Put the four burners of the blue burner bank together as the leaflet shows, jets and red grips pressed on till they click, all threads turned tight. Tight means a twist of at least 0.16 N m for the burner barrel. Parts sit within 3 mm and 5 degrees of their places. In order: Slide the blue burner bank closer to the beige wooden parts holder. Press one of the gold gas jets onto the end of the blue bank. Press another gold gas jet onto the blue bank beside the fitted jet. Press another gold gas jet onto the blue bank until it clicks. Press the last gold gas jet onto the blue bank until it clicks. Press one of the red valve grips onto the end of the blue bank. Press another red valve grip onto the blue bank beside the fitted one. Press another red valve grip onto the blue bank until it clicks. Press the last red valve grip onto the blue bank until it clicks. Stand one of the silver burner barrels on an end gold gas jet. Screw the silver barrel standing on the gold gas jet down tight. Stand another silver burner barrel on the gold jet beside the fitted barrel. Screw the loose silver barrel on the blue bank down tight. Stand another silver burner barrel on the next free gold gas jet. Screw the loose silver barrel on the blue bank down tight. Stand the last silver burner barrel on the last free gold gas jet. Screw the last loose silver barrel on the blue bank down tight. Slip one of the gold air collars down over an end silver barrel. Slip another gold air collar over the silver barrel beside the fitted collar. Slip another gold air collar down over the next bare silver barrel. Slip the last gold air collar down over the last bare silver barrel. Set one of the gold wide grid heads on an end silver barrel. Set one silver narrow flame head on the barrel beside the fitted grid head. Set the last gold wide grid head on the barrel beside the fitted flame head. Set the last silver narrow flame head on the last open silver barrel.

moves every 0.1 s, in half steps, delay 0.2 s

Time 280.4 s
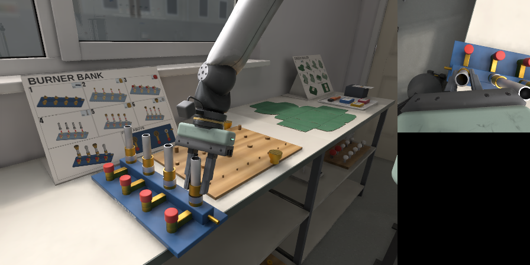C521 R500569353482593466411500547040e559440359

hold
R504494505500498500500
R512482512502494499500
R533480533505486497514
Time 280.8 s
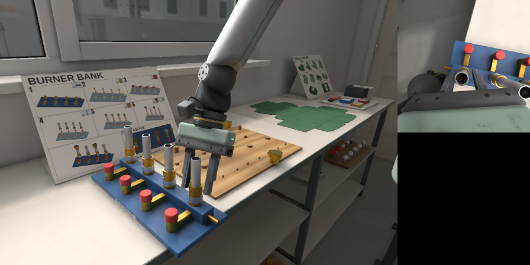C521 R500568353483593466411500546040e560439359

R563484559511476495500
R582490580515468495500
R591494590515462495500
R593500593515460495500
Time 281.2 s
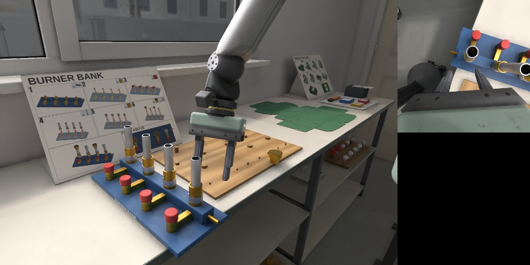C521 R513565365490595471405499530054e565434361

R593502593518462496500
R593504593519462498500
R591506594518462500500
R589510595518462500500
